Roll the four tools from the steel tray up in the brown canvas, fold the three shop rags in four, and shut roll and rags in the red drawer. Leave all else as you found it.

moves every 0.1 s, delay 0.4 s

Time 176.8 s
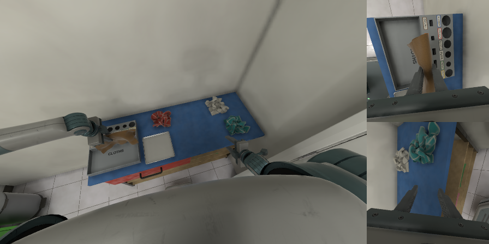C558 R568686329485570569516571431061e625625212 L395670328493597525472474593024e343571260 E488558

L482514497505500501500
L483514497504500501500
L487509498503500501500
L493505498
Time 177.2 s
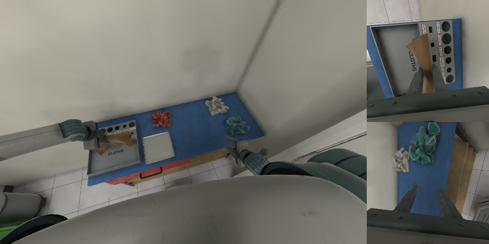C558 R568686329485570569516571431061e625625212 L389675327492596528474470592024e341572254 E488558

hold
hold
hold
hold
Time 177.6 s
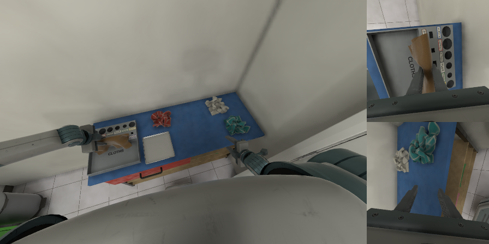C558 R568686329485570569516571431061e625625212 L384679326491594532474467591024e340573250 E488558

hold
hold
L502498500
hold
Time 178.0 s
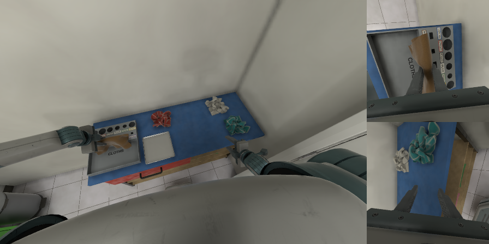C558 R568686329485570569516571431061e625625212 L383680326491594533474466590024e340574250 E488558

hold
hold
hold
hold
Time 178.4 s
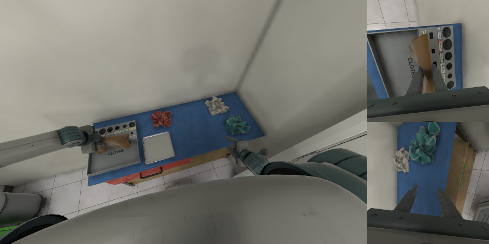C558 R568686329485570569516571431061e625625212 L383680326491594533474466590024e340574250 E488558

L500499499
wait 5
L501503499
L501508499
L501511498
L501513498
L501513497
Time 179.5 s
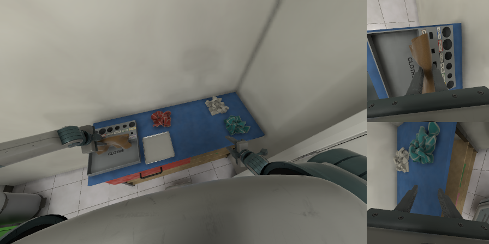C558 R568686329485570569516571431061e625625212 L383680326491594533474466590024e340574250 E488558

L501514498
L501513498
L502513498
L502511495e502503504
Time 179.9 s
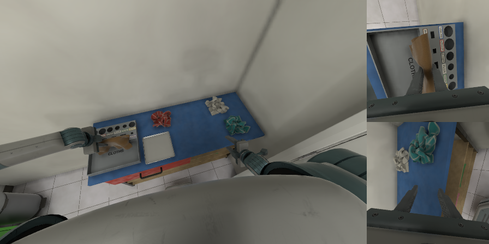C558 R568686329485570569516571431061e625625212 L384683326491594533474466590024e341575250 E488558

L503508492499500500500e501501503
L503505490498500500500
L504503489497500499500
L504503488497500499500
